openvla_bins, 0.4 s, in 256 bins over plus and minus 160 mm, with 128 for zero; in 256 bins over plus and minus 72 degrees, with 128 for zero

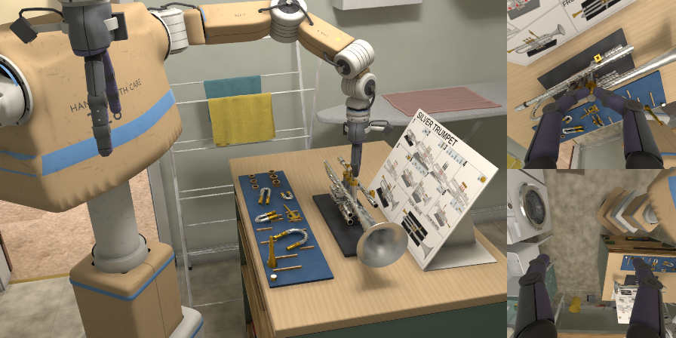R -185 -61 634, 6 89 44, -17 -43 89, 126, tips 0 -74 146, 0 74 147. L 275 3 1312, 6 89 44, -30 44 -85, 4, tips 0 10 144, 0 -11 145. Base. Camera 784, -6 -89 -44

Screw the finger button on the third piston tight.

127 128 128 128 128 128 255 128 128 128 128 128 128 127 127 128 128 129 129 0 128 133 130 128 122 131 128 128 128
